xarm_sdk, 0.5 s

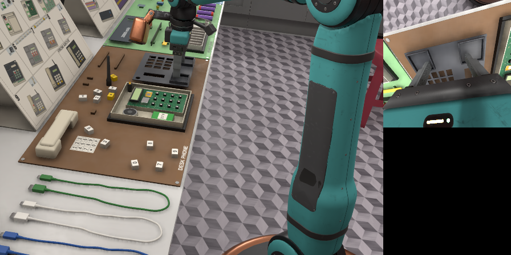R 577 -322 28, 0 0 -100, -34 94 0, 83. Camera 49 745 635, 33 -75 -57, -89 -45 8
arm.set_servo_cartesian([577.1, -322.0, 28.0, -180.0, -0.1, -160.2])
arm.set_gripper_position(641)

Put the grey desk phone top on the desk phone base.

arm.set_servo_cartesian([576.7, -322.6, 27.3, -180.0, -0.1, -159.7])
arm.set_gripper_position(460)
